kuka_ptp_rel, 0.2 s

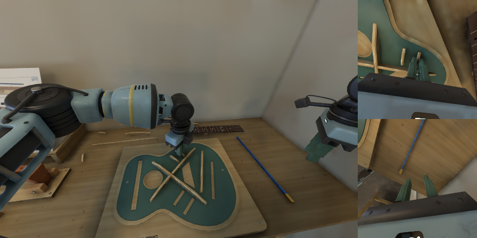R joints 148 56 -110 100 -74 92 -21, 503 -333 125, 0 0 -100, 88 -47 0, 33. L joints 129 19 -103 89 99 -81 -50, 530 64 20, 1 0 -100, 89 -47 1, 6. Torso joints 388. Base. Camera 208 15 410, 81 14 -57, 17 -99 0

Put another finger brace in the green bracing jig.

L: PTP_REL {A1 -0.27, A2 -0.13, A3 -0.10, A4 -0.06, A5 -0.23, A6 0.20, A7 0.10}
L: GRIP(0.0)
